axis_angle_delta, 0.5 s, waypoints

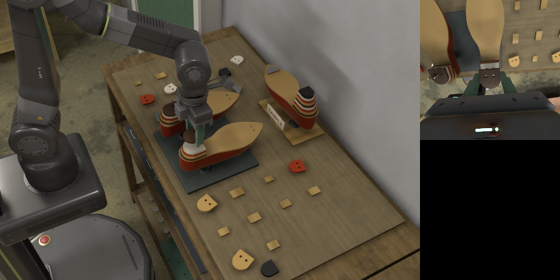R 422 -189 1042, 0 0 -100, 1 -100 0, 46. Base. Camera 106 -908 1919, 29 59 -76, 90 -44 0

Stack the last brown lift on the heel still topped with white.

position: 0.0 0.0 -1.0; gripper: 3.5
base: 0.0 0.0 0.0
